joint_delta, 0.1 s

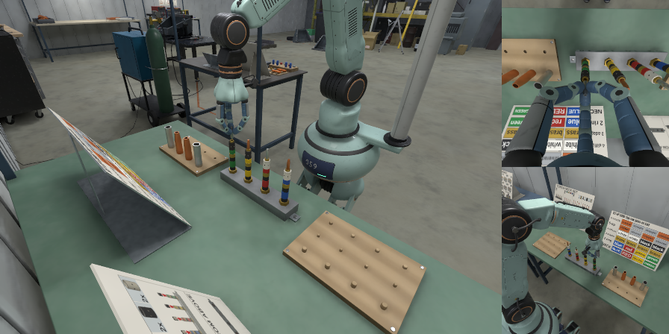R joints 14 7 109 3 55 -77, 403 -103 181, 1 0 -100, 49 87 0, 3, tips 0 -10 146, 9 5 146, -8 4 146. Torso joints 251. Base. Camera 833 404 496, -59 -58 -56, -71 70 2

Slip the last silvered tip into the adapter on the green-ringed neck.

R500503503500494500497t500506497i492496496m506495496 B500500500
